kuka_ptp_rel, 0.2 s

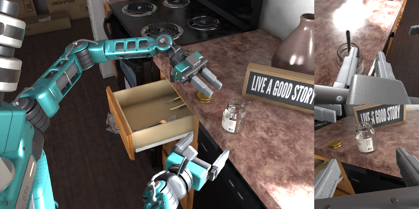R joints 114 14 -124 111 -12 -45 -49, 511 112 1003, 69 71 -12, 72 -70 0, 94. L joints 100 70 -91 87 -38 46 117, 572 280 1063, 56 -74 -37, -82 -54 -17, 32. Torso joints 106. Camera 335 -357 1551, 8 77 -63, 99 -13 -3

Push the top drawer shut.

R: PTP_REL {A1 0.03, A2 0.00, A3 0.01, A4 0.07, A5 0.02, A6 -0.05, A7 -0.02}
L: PTP_REL {A1 -0.22, A2 5.85, A3 0.25, A4 6.19, A5 -5.26, A6 5.20, A7 -9.13}
